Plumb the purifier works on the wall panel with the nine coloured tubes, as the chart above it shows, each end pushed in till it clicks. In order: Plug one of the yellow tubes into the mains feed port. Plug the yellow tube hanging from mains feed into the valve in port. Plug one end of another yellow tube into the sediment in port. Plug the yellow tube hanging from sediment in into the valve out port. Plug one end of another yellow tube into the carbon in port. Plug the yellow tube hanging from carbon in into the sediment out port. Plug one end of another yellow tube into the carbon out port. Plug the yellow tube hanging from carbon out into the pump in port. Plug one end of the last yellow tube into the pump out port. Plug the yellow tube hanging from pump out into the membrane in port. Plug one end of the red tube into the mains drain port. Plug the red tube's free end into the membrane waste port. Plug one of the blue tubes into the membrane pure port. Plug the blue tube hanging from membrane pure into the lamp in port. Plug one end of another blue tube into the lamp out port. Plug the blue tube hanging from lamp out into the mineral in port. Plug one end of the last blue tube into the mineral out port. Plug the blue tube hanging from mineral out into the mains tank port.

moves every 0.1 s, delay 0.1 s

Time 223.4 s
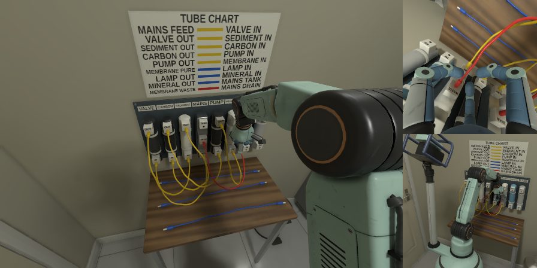C536 R547617382514595527403519486026t500479632i518511632m482510632e547527284 E492536

R526493476503527506500
R530496481503529507500
R533500487503530507500
R535504493503531507500
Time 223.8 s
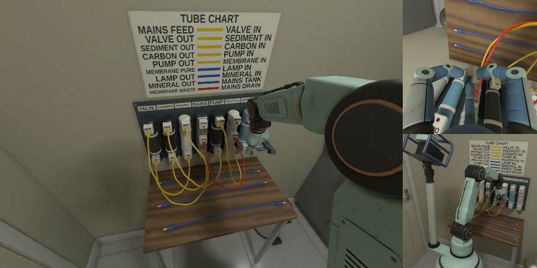C536 R560616373516596525404508528026t500479632i518511632m482510632e550523277 E492536

R535509498504530507500
R535513503504530506500
R533516507503530506500
R530520510503530507500
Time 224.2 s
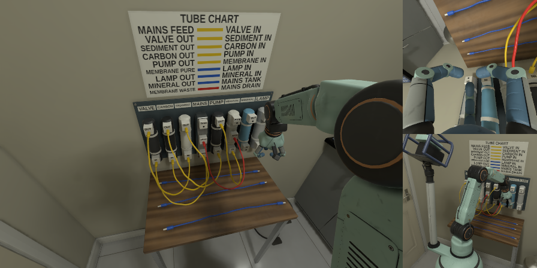C536 R575621374516596522427497568026t500479632i518511632m482510632e554525281 E492536

R527524512504530507500
R523526513504530506500
R519529513504530506500
R515532514504530506500
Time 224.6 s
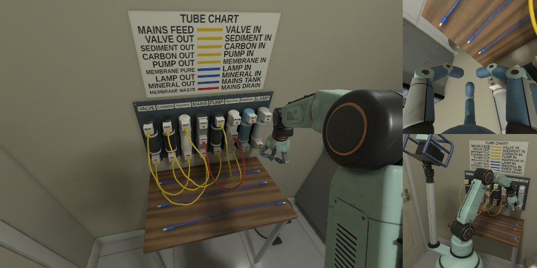C536 R585632379516597520466487593026t500479632i518511632m482510632e559532291 E492536

R511534513504530506500
R507534513504530507500
R504535512505530507500
R501536511505530506500
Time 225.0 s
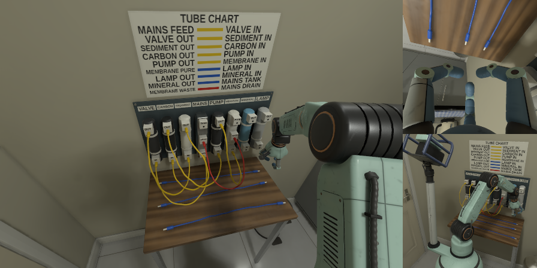C536 R589647385515597518512480597026t500479632i518511632m482510632e563541301 E492536

R498536511504530506500
R495537510504530507500
R493537510505530507500
R492534508504528506500
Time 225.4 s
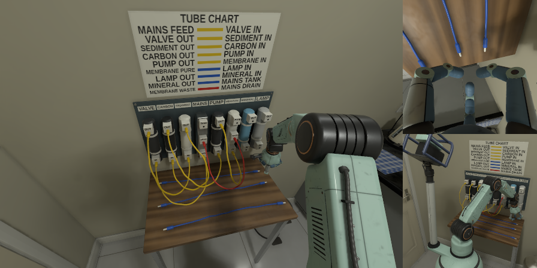C536 R587664389513598517555478581026t500479632i518511632m482510632e564550310 E492536

R492530507504525506500
R494525505503521505500
R495517503502515503500
R497510502501508502500
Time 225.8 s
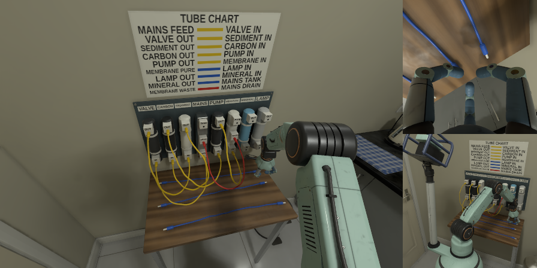C536 R584674391512598517579480558026t500479632i518511632m482510632e564558315 E492536

R498504500501503501500
hold
hold
hold
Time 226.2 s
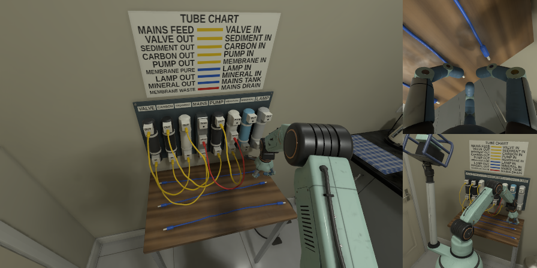C536 R584675391512598517580480556026t500479632i518511632m482510632e564558315 E492536

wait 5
R500500501
hold
R500500501
hold
hold
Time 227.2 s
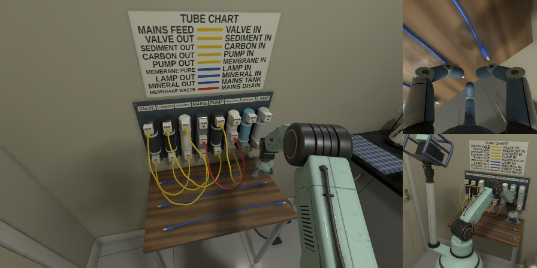C536 R584675392512598517580480556026t500479632i518511632m482510632e564558315 E492536

R497506505
R493512511
R490518517500501501500
R490521521
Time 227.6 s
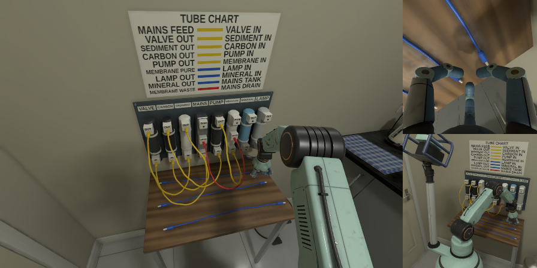C536 R581680396511598517581481556026t500479632i518511632m482510632e563564318 E492536

R492521519
R494518514
R496514509
R499510505
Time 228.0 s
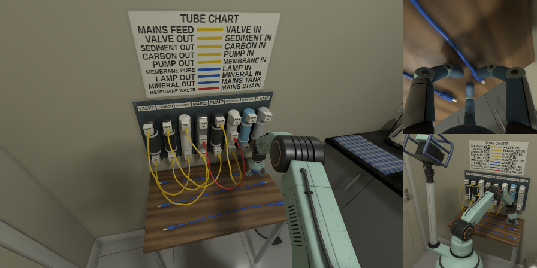C536 R578688403511598517581481555026t500479632i518511632m482510632e562574323 E492536

R500505502
hold
hold
Rt500499501
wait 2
R502501499t500504501i496497500m504498500
hold
